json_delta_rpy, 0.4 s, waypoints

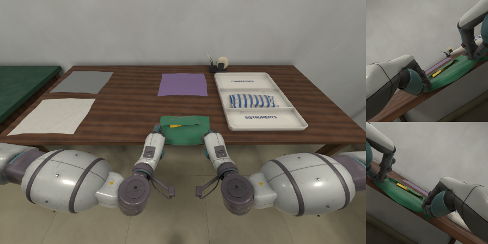R 567 -97 816, 66 9 -74, 74 8 67, 0, tips 20 55 153, 32 63 155, 5 61 155. L 566 90 815, 67 -6 -74, -74 8 -67, 0, tips 16 -57 152, 30 -60 154, 6 -91 154. Base. Head 0 49. Camera 232 0 1322, 66 0 -75, 0 -100 0

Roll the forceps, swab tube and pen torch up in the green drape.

{"right": {"position": {"x": -2.3, "y": -0.7, "z": -5.4}, "rotation": {"roll": 0.1, "pitch": 0.4, "yaw": -0.1}, "thumb": {"thumb_x": 0.9, "thumb_y": -3.2, "thumb_z": 0.5}, "index": {"index_x": -2.3, "index_y": 1.6, "index_z": -0.4}, "middle": {"middle_x": 0.2, "middle_y": 3.3, "middle_z": -0.6}}, "left": {"position": {"x": 0.0, "y": 1.0, "z": -3.1}, "rotation": {"roll": 0.0, "pitch": -0.1, "yaw": 0.0}, "grip": 0.06, "thumb": {"thumb_x": 6.0, "thumb_y": 12.1, "thumb_z": 1.9}, "index": {"index_x": 0.4, "index_y": -10.1, "index_z": 1.0}, "middle": {"middle_x": 0.0, "middle_y": 16.1, "middle_z": 1.7}}, "base": {"forward": 0.1, "left": 0.0, "turn_left": 0.0}, "head": {"pan": 0.1, "tilt": -0.1}}
